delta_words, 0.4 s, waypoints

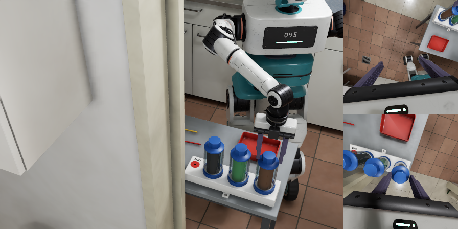R 306 1051 1018, 0 100 0, 96 0 -28, 64. L 675 847 1235, 0 100 0, -100 0 -3, 128. Base. Camera 1248, -2 64 77, 100 3 0

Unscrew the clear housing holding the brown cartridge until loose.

R right 0 tipaway 0 close 33 B500500500
